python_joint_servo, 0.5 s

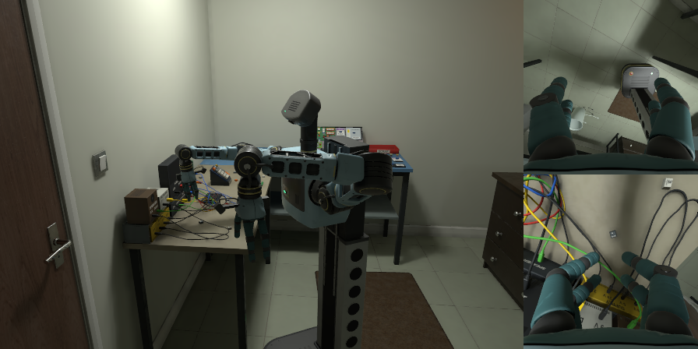R joints 47 79 -38 91 82 -105 -86, 429 -502 948, -10 -2 -99, -5 100 -1, 29, tips 19 -22 131, 19 22 131, -19 22 131, -19 -22 131. L joints -6 122 22 104 124 -94 113, 415 357 1130, 0 0 -100, -1 -100 0, 112, tips 19 66 131, 19 -66 131, -19 -66 131, -19 66 131. Torso joints 671. Base. Camera 678 1172 1600, -32 -89 -31, -94 35 -1
right.servo_j([0.819, 1.380, -0.662, 1.580, 1.428, -1.826, -1.497])
right.gripper.move(0.029)
right.move_thumb(0.019, -0.022, 0.131)
right.move_index(0.019, 0.022, 0.131)
right.move_middle(-0.019, 0.022, 0.131)
right.move_ring(-0.019, -0.022, 0.131)
left.servo_j([-0.106, 2.127, 0.387, 1.812, 2.169, -1.646, 1.970])
left.gripper.move(0.112)
left.move_thumb(0.019, 0.066, 0.131)
left.move_index(0.019, -0.066, 0.131)
left.move_middle(-0.019, -0.066, 0.131)
left.move_ring(-0.019, 0.066, 0.131)
torso.move(0.671)
base.move(0.000, 0.000, 0.000)

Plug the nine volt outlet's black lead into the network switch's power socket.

right.servo_j([0.638, 1.534, -0.770, 1.744, 1.458, -1.662, -1.760])
right.move_index(0.019, 0.023, 0.131)
left.servo_j([-0.110, 2.129, 0.388, 1.810, 2.169, -1.644, 1.970])
